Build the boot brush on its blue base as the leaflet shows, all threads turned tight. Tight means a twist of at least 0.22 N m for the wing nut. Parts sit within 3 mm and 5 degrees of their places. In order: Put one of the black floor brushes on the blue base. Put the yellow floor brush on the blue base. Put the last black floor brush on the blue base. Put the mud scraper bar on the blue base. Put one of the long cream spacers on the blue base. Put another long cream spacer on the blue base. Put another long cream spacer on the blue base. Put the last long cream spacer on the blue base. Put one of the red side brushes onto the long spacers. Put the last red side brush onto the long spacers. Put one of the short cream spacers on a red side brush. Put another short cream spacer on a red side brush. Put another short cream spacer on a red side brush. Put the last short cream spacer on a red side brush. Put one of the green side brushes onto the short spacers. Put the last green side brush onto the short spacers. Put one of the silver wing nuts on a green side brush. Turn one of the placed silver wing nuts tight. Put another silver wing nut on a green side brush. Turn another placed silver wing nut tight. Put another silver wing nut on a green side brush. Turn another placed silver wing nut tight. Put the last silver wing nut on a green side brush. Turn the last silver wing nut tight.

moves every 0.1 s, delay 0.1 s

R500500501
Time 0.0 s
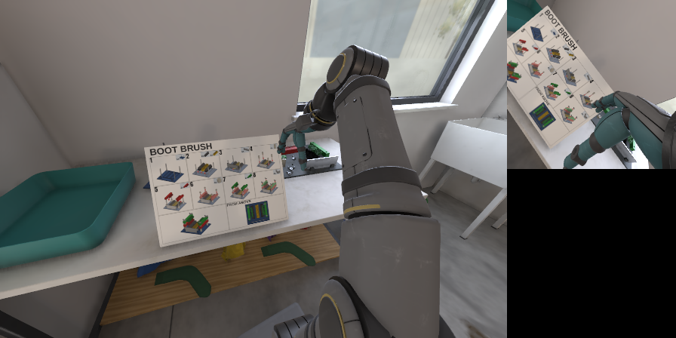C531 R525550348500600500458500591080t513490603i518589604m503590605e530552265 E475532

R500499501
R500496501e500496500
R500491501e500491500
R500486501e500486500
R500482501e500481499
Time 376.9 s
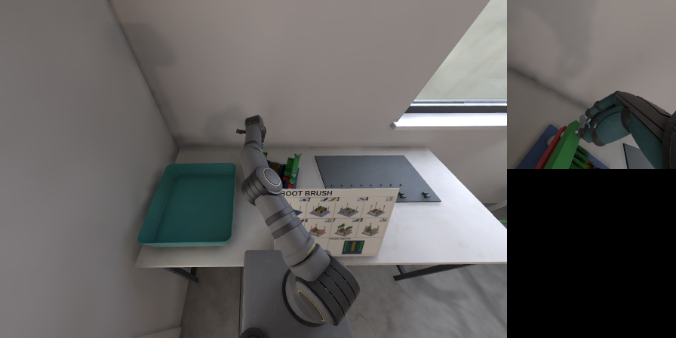C549 R510647420500600500540500592008t514527605i521548605m505547606e507594317 E500550

hold
hold
hold
hold
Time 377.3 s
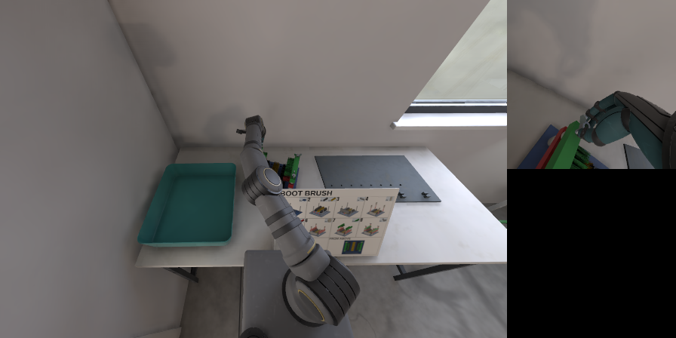C549 R510647420500600500539500592008t514527605i520548605m506547606e507594317 E500550

hold
hold
hold
R502498500500501500500
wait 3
R504501499
R505502499501500499500
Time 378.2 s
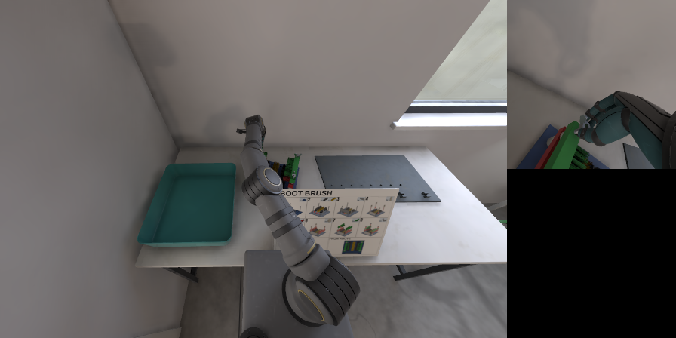C549 R510647420500600500540500592008t514527605i520548605m506547606e507594317 E500550

R504503499
R502504499
R502505499e496505500
R501506500
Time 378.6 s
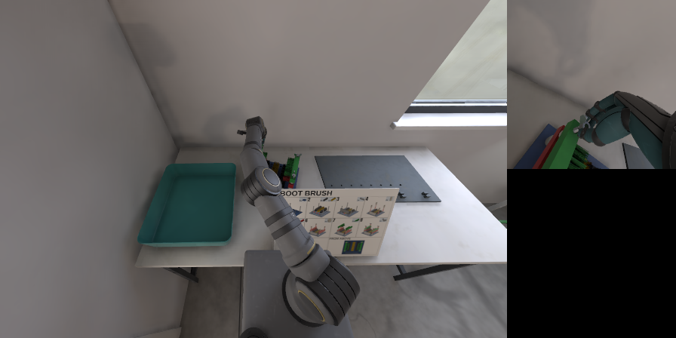C549 R511648420501600501540499592008t514527605i520548605m506547606e506594316 E500550

R501506500
R501505500
hold
hold
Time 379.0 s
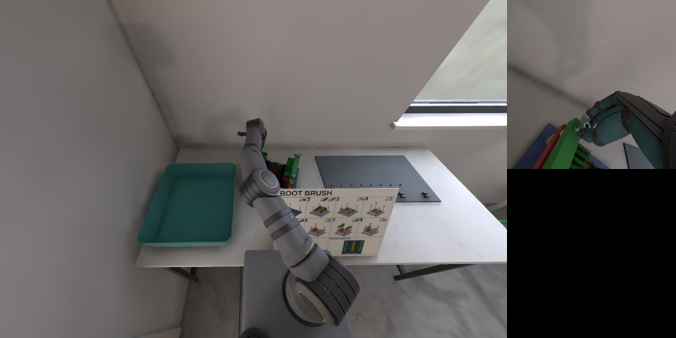C549 R511650420501600501540499592008t514527605i520547605m506547606e505595317 E500550

hold
R500499500
R500495500
R500493500
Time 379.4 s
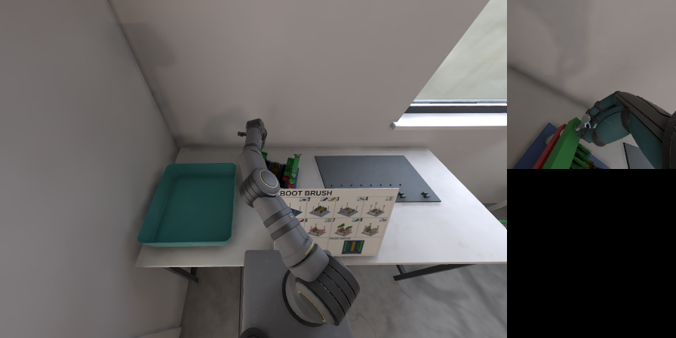C549 R511650420501600501540499592008t513527605i520547605m506547606e505595316 E500550

R501492500
hold
hold
R501499500
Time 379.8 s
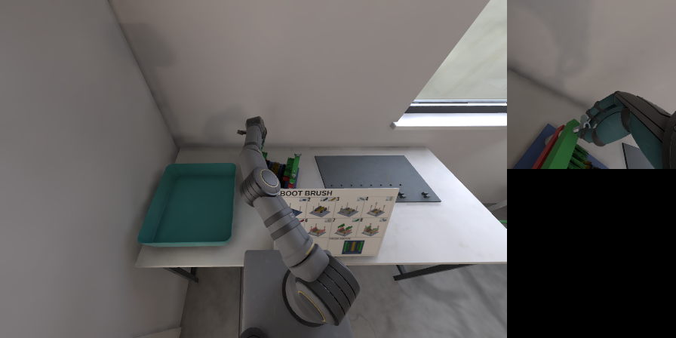C549 R511648420501600501540499592008t513527605i520548605m506547606e506594316 E500550

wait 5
R499500500500500499500
R498500500500500497500
R498502500
R499503500
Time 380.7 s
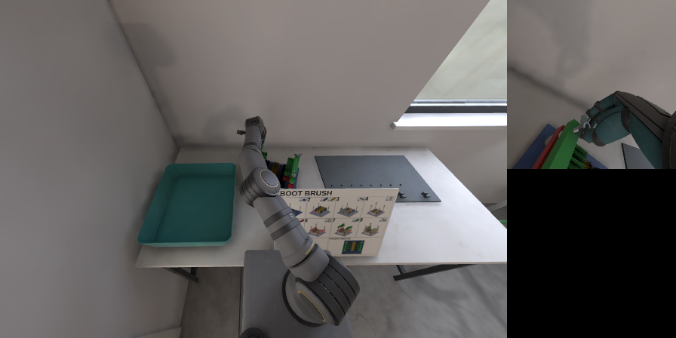C549 R511648420502600501540499592008t513527605i520548605m506547606e506595316 E500550

R501505500
R501505500
R501506500
R501505500
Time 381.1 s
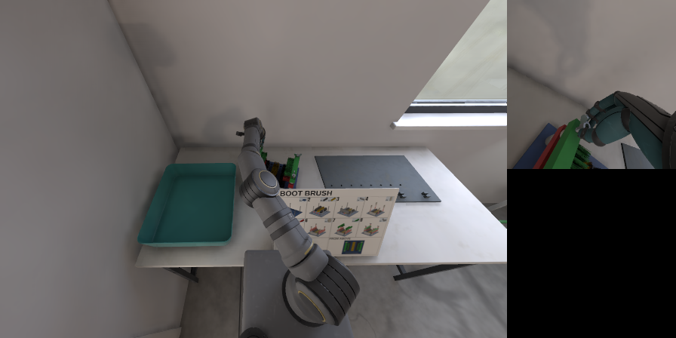C549 R510649420504600501540498592008t513527605i520548605m506547606e505596316 E500550

hold
R501501500
hold
hold
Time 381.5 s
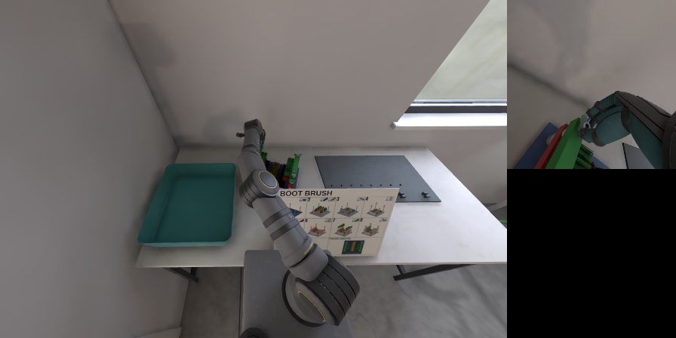C549 R510651420504600501540498592008t513527605i520548605m506547606e505597316 E500550

hold
R501501499
R501502499
R501503500
R501502500
hold
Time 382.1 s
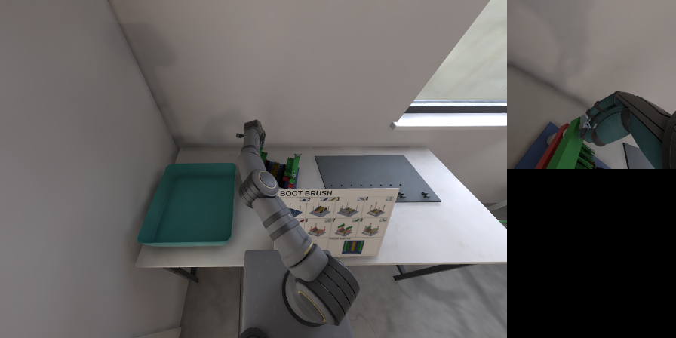C549 R510652420504600501540498592008t514527605i520548605m506547606e505597316 E500550

hold
R502499500500500502500t500505499i500498499m500498499
R502498500502500504500t500499500i500499500m500499500
R501497499504500504500i500501500m500501500
R498497499505500503500t500499500i500502500m500502500
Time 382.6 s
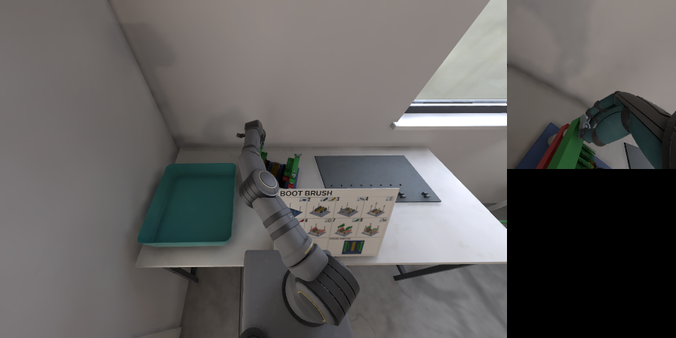C549 R511652420501600502540498591010t514525605i521548606m506547606e504595315 E500550

R493496501505500502500t500499500i500503500m500503500
R488496506505500502500t500497500i500503500m500503500
R487497513505500501500t500493500i500508500m500510499
R490497519505500501500t499488499i500514499m500516498
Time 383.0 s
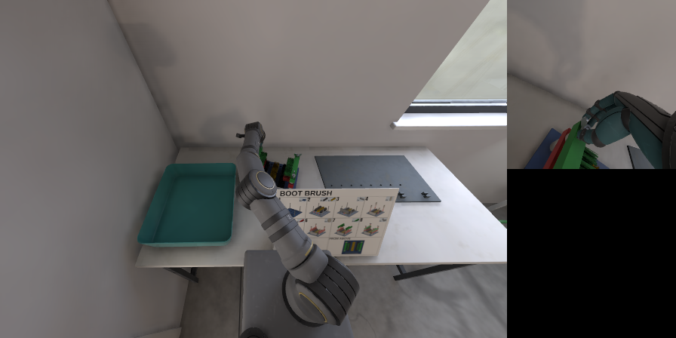C549 R508651421498600508540494591015t514524605i521551606m506551606e503595314 E500550

R498497524506500501500t499492499i499511499m500512499
R506498524505500501500i499506500m500505500
R515499519504499501500
R521499512
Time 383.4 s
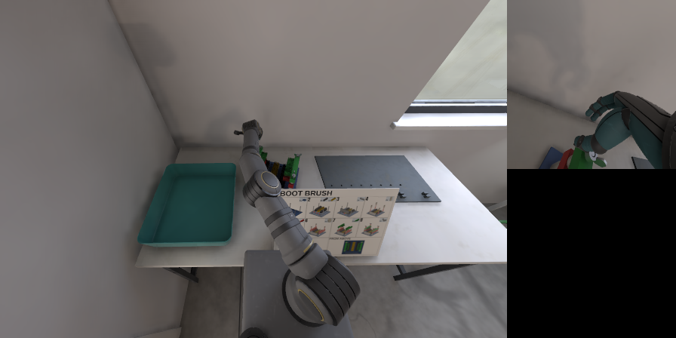C549 R506650429497599514541488591037t513514604i520564605m506565605e508601319 E500550

R524499503501500500500
R523499495t499500500
R518499490
R513500488
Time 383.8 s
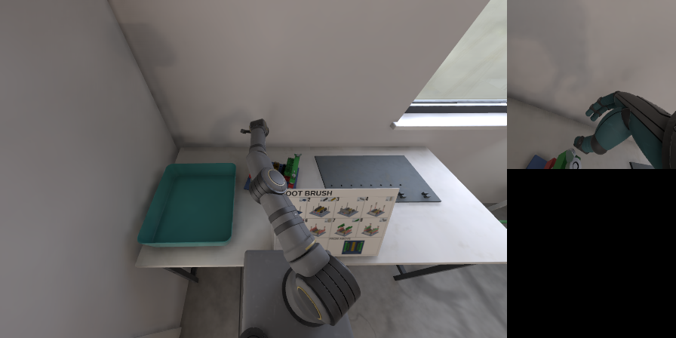C549 R514650431497599516540487591037t513514604i520564605m506564605e511600321 E500550

R508500492
hold
hold
hold
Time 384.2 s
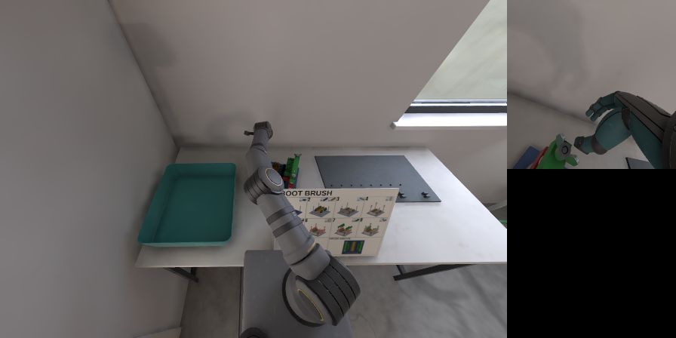C549 R517650428497599516540486591037t512514604i520564605m506564605e508596318 E500550

R502499494500499499500
R503499488500497499500
R499500483500496499500
R495500484500496500500
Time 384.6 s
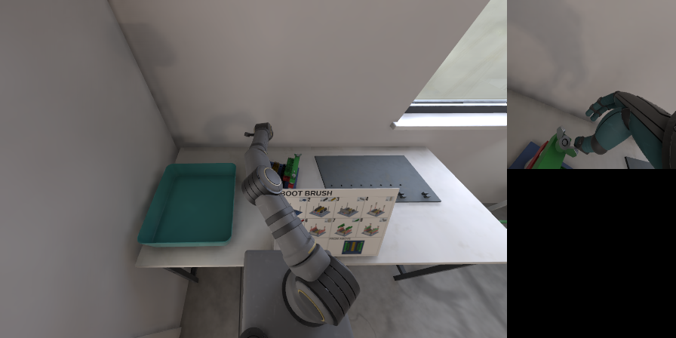C549 R518650426498599516538486591037t512514604i520564605m506564605e507593317 E500550

R489500487500496500500
R485500492500496500500t501498501
R483500498500496500500
R482500503500497500500
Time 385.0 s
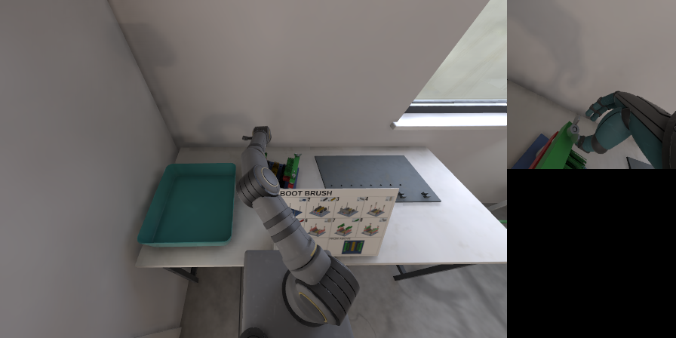C549 R513650422497599516533486593035t511516604i520564605m506564605e504588313 E500550

R485500509500497500500t502498500
R489500513500496500500t504498500
R495500517500496500500
R501499518500497499500t505502500
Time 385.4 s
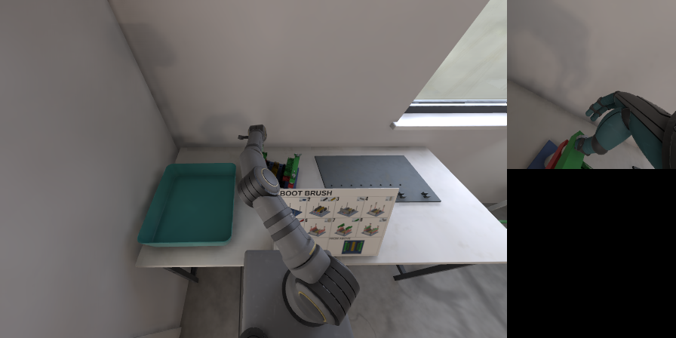C549 R508650425497599516529486595040t510511605i520564605m506564605e505591314 E500550

R507499516500497499500t505504500
R512500513501496499500t503505500
R516500508501496500500t501506500
R517500503501496500500t499507499
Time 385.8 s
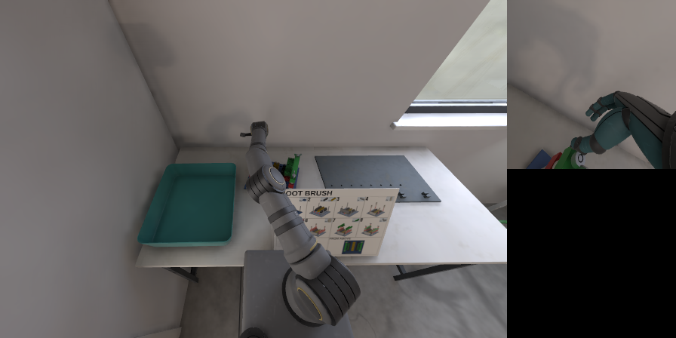C549 R511650430497599516523485596040t517511605i520564605m506564605e511595320 E500550

R518499496500497499500t498507499e502490498
R516499491500496499500t496505499
R512500486500496499500t495503500
R506500483500496499500t494500500
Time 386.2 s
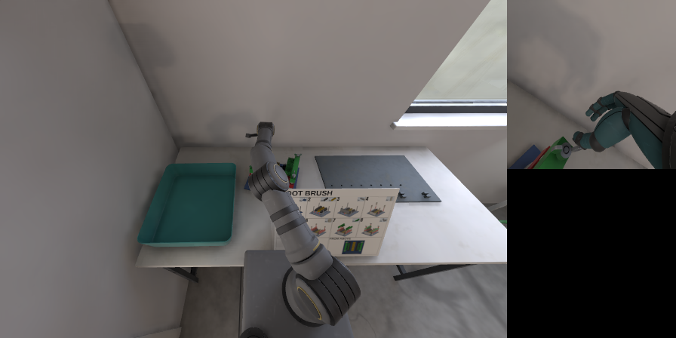C549 R516649429497599516520485597033t517519604i520564605m506564605e512592319 E500550

R499501482500496499500t494498500
R493501484500496500500t495495500
R487501488500496500500t497494501
R484500493500496500500t499493501
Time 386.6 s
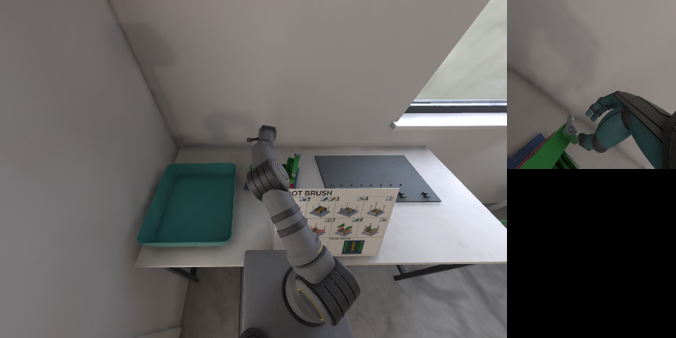C549 R515650423497599516515484598032t510520603i520564605m506564605e510585315 E500550

R482500499500496500500t500494501
R483499505500497500500t502494501
R486499510500497500500t503496500
R490500514500496500500t505497500
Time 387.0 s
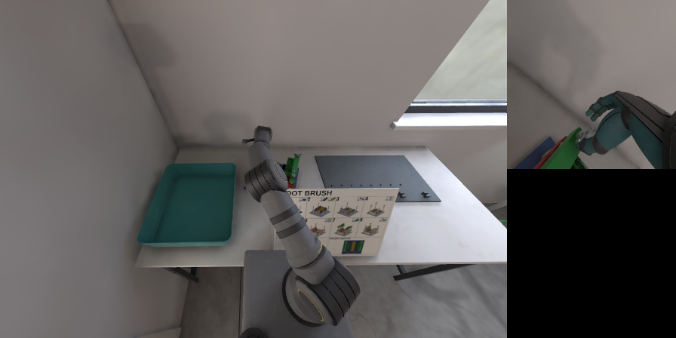C549 R508650424497599516509484598040t507512604i520564605m506564605e509586315 E500550

R496500517500496500500t507500500
R502500518500496499500t508503500
R508500516501497499500t506506500
R513499512501497499500t504508500
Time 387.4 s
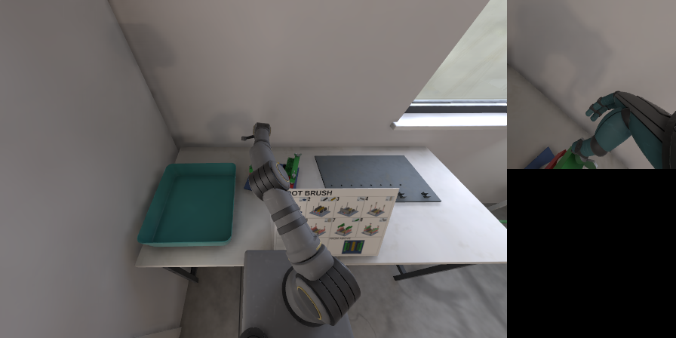C549 R507650429497599515504485599044t514507604i520564605m506564605e512590318 E500550

R517499506501497499500t501509500
R519499501501496499500t499509500
R518499495500496499500t497508500
R516499490500496499500t494506500
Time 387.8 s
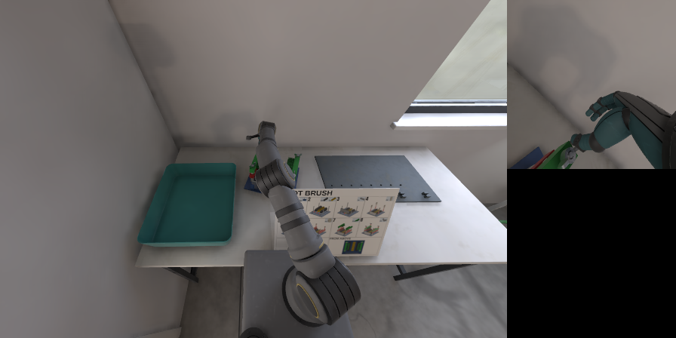C549 R512650430497599516500484599037t519515605i520564605m506564605e516591320 E500550

R511500486500496499500t493503500
R505501483500496500500t492499500
R498501483500496500500t494496500
R492500484500496500500t496494500
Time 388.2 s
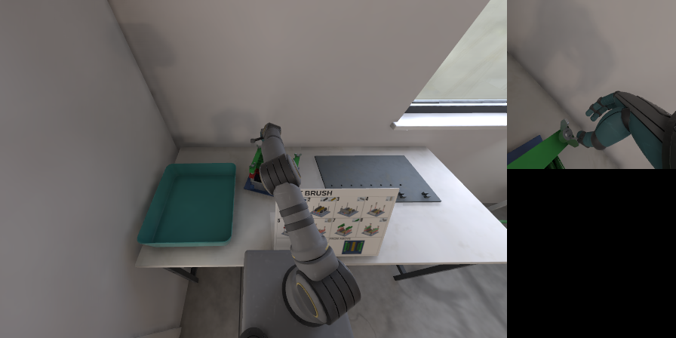C549 R514650425497599516495484599029t513522604i520564605m506564605e518584318 E500550

R486500489500496500500t498493500
R483500494500496500500t500493500
R483500501500496500500t502493500
R484499506500496500500
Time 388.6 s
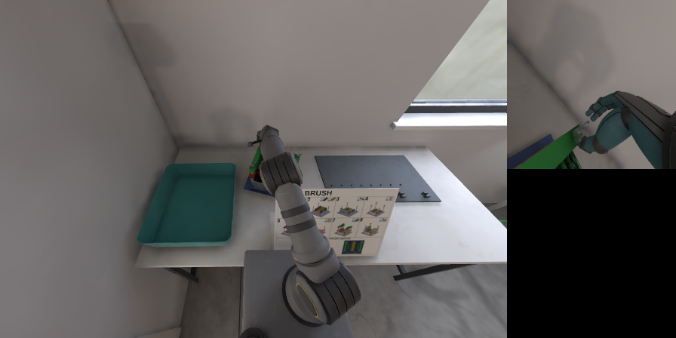C549 R509650422497599516490484598035t508516604i520564605m506564605e518580316 E500550

R487499511500497500500t505496501
R491500515500497499500t507499501
R497500517500497499500t508502501
R503500517500496500500t507506500
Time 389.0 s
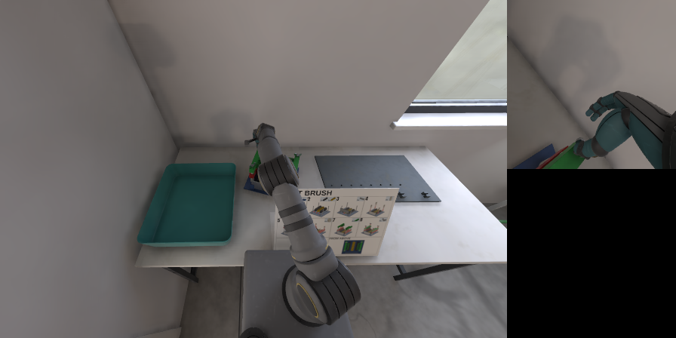C549 R505650426497599515485484598044t510507604i520564605m506564605e517584318 E500550

R510499515501496500500t504508500
R515499511501496499500t501509500
R518499505501497499500t499509500
R518500499501497499500t497508499e508494501
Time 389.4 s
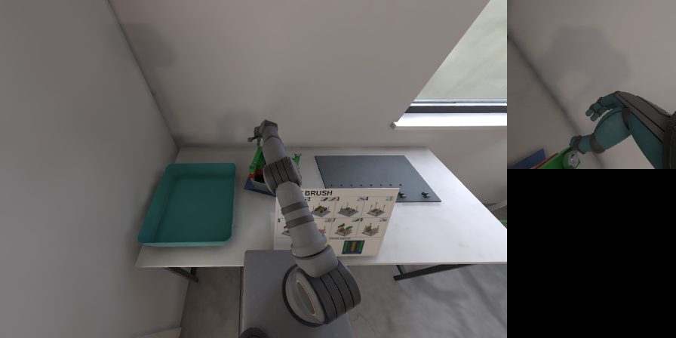C549 R508650430497599516480484597039t518512605i520564605m506564605e521590322 E500550

R517500493500496499500t495506499e507487497
R515500489500496499500t493503499e506483494
R510500485500496499500t492499500
R504500483500496499500t493496500
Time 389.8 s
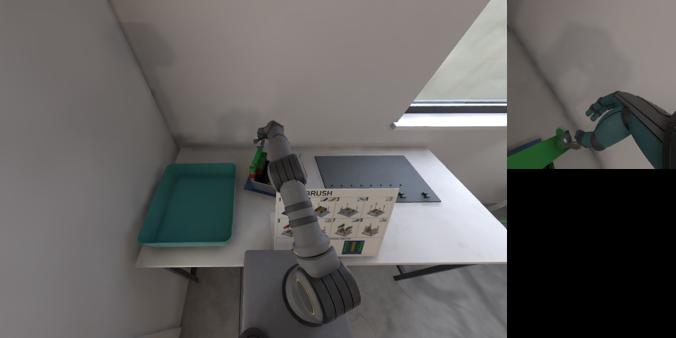C549 R513650428497599516476484596029t515522603i520564605m506564605e523586321 E500550

R496500483500496500500t495494501
R490500485500496500500t498492501
R485500490500496500500t500492501
R482500496500496500500t502493501
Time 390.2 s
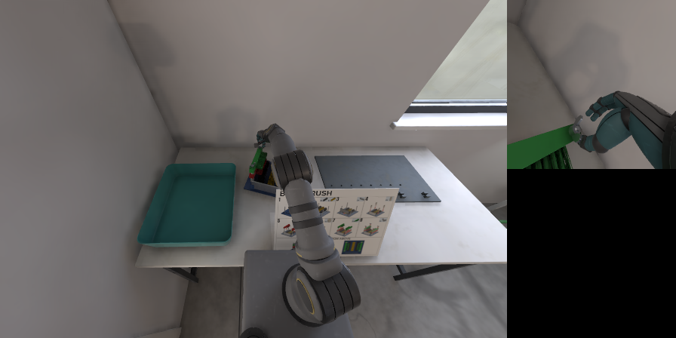C549 R510650422497599516470484594035t508517604i520564605m506564605e524579318 E500550

R482500502500496500500t504494501
R484500508500497500500
R488500512500497500500t506499500
R493500516500497500500t507503500
